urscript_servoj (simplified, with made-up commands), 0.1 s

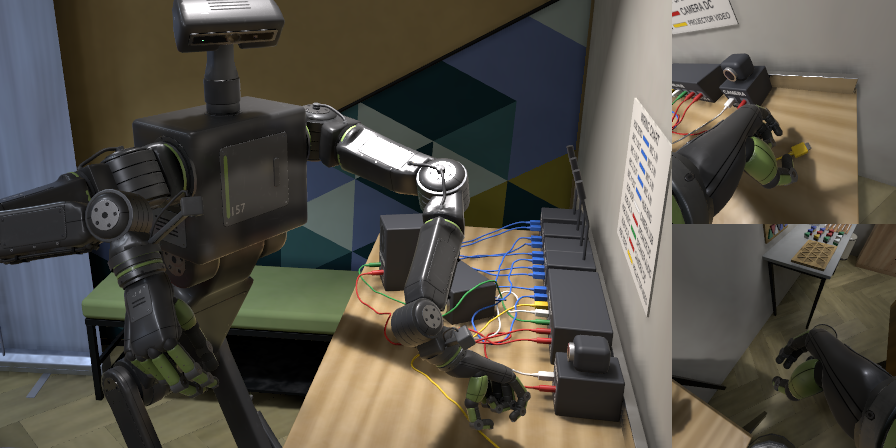R joints 119 97 -106 127 -109 73 -82, 415 -391 287, 29 47 -84, 60 -77 -22, 19, tips 15 30 124, 24 64 125, 6 64 125, -10 41 66, -21 39 60. L joints 82 4 -117 71 -132 80 -21, 597 51 52, 39 -15 -91, -39 -92 -2, 19, tips 17 -23 106, 17 -71 108, 6 -44 74, -10 -40 66, -21 -39 60. Torso joints 461. Base. Camera 1090 -921 794, -62 71 -35, 76 65 0
right: servoj([2.0701, 1.6859, -1.8498, 2.2145, -1.8997, 1.2815, -1.4317])
right: rq_move(203)
right: set_thumb([0.015, 0.030, 0.124])
right: set_index([0.024, 0.064, 0.125])
right: set_middle([0.006, 0.064, 0.125])
right: set_ring([-0.010, 0.041, 0.066])
right: set_little([-0.021, 0.039, 0.060])
left: servoj([1.4227, 0.0716, -2.0416, 1.2375, -2.3080, 1.4021, -0.3701])
left: rq_move(204)
left: set_thumb([0.017, -0.023, 0.106])
left: set_index([0.017, -0.071, 0.108])
left: set_middle([0.006, -0.044, 0.074])
left: set_ring([-0.010, -0.040, 0.066])
left: set_little([-0.021, -0.039, 0.060])
set_torso([0.461])
set_base([0.000, 0.000, 0.0000])

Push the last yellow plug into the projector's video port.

right: rq_move(202)
right: set_thumb([0.015, 0.029, 0.125])
right: set_index([0.024, 0.064, 0.126])
right: set_middle([0.006, 0.064, 0.126])
right: set_little([-0.021, 0.039, 0.059])
left: servoj([1.4254, 0.0832, -2.0438, 1.2607, -2.3107, 1.4072, -0.3611])
set_base([0.000, 0.000, 0.0001])
